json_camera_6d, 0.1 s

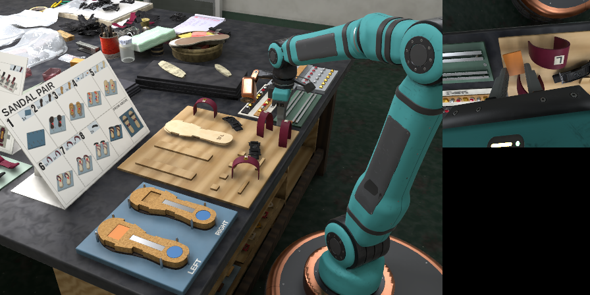R 193 -90 1482, 1 83 55, -29 53 -79, 31. Camera 805, -1 -83 -55
{"arm": {"position": [0.193, -0.090, 1.482], "rotation": [0.956, 0.151, -0.252, -0.293, 0.531, -0.795], "gripper": 0.031}}

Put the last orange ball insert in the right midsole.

{"arm": {"position": [0.183, -0.133, 1.445], "rotation": [0.966, 0.131, -0.224, -0.260, 0.536, -0.803], "gripper": 0.026}}
